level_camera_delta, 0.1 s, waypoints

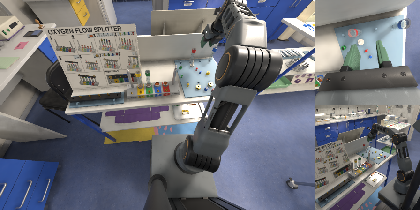R 280 329 610, -5 90 43, 99 0 11, 38. Base. Camera 495, 0 86 52, 100 0 0

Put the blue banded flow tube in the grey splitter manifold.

R526505516503501500500 B501500500
